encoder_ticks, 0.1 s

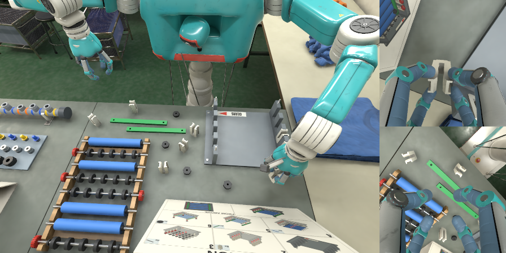R joints 78 84 -52 125 109 -98 -28, 360 -309 1015, 0 0 -100, 0 100 0, 41, tips 0 -27 123, 27 0 123, 0 27 123, -27 0 123. L joints 86 48 -86 66 -82 78 -71, 588 277 861, 1 0 -100, -27 -96 0, 27, tips 0 18 123, 22 0 123, 0 -22 123, -21 0 123. Torso joints 384. Base. Camera 823 50 1417, -56 -8 -83, -11 99 -3
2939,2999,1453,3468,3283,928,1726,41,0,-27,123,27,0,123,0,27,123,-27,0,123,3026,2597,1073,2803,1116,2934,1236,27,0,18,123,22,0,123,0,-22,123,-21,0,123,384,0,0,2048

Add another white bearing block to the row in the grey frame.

2939,2999,1453,3468,3283,928,1726,41,0,-27,123,27,0,123,0,27,123,-27,0,123,3045,2692,1082,3015,1109,2942,1283,12,0,15,122,17,0,121,0,-15,121,-14,0,121,384,0,0,2048
